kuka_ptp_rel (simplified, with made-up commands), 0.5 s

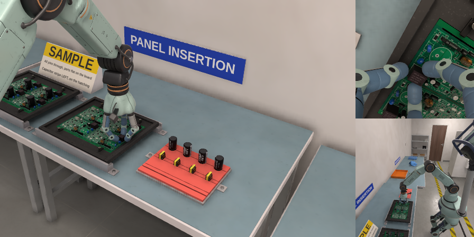R joints -8 36 93 -6 43 -78, 517 63 44, 0 -5 -100, -1 100 -5, 20, tips 0 -17 145, 17 9 146, -15 9 145. Torso joints 274. Base. Camera -161 -539 682, 72 44 -54, 54 -84 4

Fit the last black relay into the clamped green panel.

PTP_REL {A1 0.01, A2 -0.99, A3 -0.52, A4 0.28, A5 1.80, A6 5.59}
GRIP(30.8)
SET_thumb({thumb_x 0.0, thumb_y -5.1, thumb_z 0.9})
SET_index({index_x 2.6, index_y 1.7, index_z 0.4})
SET_middle({middle_x -5.8, middle_y 2.9, middle_z 0.6})
